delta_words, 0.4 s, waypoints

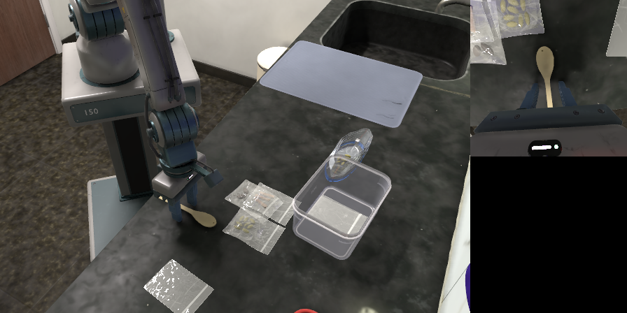R -103 683 559, 0 100 0, -54 0 -84, 41. Camera 695, 0 69 72, 100 0 0

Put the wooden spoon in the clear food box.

R down 1 tipaway 0 close 40
